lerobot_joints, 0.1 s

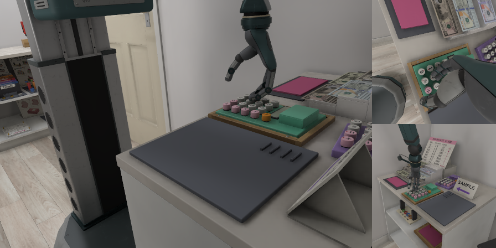R joints -23 54 100 26 -6, 475 185 848, -52 -29 -81, 70 39 -59, 58, tips 15 12 125, 21 85 126, 4 84 126. Torso joints 731. Camera 880 -347 1041, -70 59 -40, 67 74 -7
{"j1.pos": -22.6, "j2.pos": 53.8, "j3.pos": 99.9, "j4.pos": 25.7, "j5.pos": -6.4, "grip.pos": 60, "thumb_x.pos": 15.4, "thumb_y.pos": 11.8, "thumb_z.pos": 124.6, "index_x.pos": 21.3, "index_y.pos": 85.2, "index_z.pos": 125.7, "middle_x.pos": 4.3, "middle_y.pos": 84.1, "middle_z.pos": 125.8, "t1.pos": 730.9}

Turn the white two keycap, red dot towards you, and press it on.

{"j1.pos": -24.1, "j2.pos": 54.1, "j3.pos": 97.8, "j4.pos": 28.2, "j5.pos": -6.4, "grip.pos": 61, "thumb_x.pos": 15.3, "thumb_y.pos": 11.7, "thumb_z.pos": 124.5, "index_x.pos": 21.3, "index_y.pos": 84.2, "index_z.pos": 125.7, "middle_x.pos": 4.3, "middle_y.pos": 83.1, "middle_z.pos": 125.8, "t1.pos": 731.0}
